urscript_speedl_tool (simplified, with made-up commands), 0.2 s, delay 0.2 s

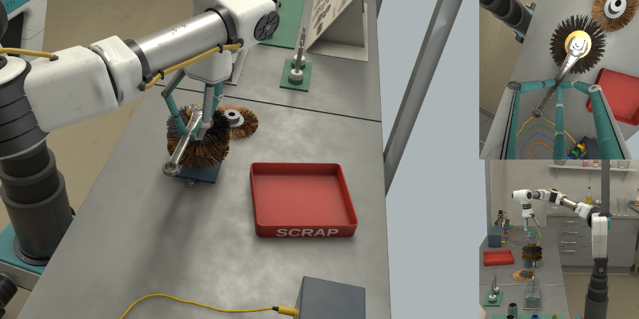R -48 599 728, -15 99 5, 96 16 -21, 4, tips 0 -16 199, 4 4 199, -3 4 199. Base. Camera 767, 5 67 74, 100 -7 0

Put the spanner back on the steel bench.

speedl(in_tool([-0.072, 0.013, -0.012, 0.07, 0.03, 0.05]), a=5)
rq_move(188)
set_thumb([0.000, 0.000, 0.000])
set_index([0.000, 0.000, 0.000])
set_middle([0.000, 0.000, 0.000])
set_base([0.000, 0.000, 0.00])
